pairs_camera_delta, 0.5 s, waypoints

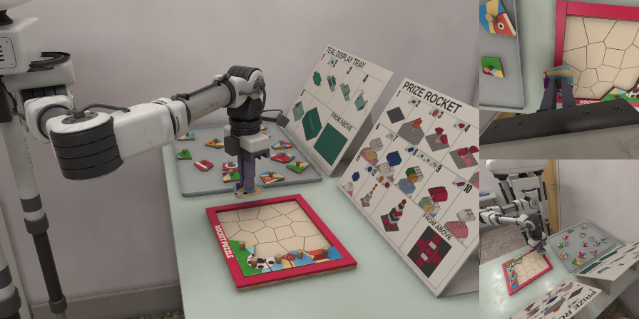R 16 49 1005, 3 91 41, 53 33 -78, 11. Base. Camera 526, -2 -91 -41

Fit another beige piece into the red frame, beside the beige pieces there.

position x=+34 y=+61 z=-120 rotation rx=+0.1 ry=+7.3 rz=+3.4 grip=-11 | base forward=+0 left=+0 turn_left=+0.0
